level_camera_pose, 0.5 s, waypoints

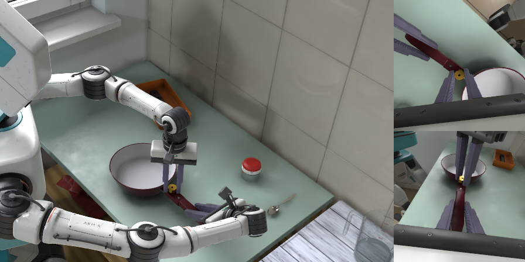R 79 1261 1121, -56 56 61, 74 1 67, 27. L 12 1248 1197, 0 100 -1, -100 0 3, 25. Base. Camera 2093, 4 65 76, 100 -7 0
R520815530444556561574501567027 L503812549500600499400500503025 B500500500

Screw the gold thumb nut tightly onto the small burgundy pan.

R520815530444556561574501567000 L503812549500600500458500591000
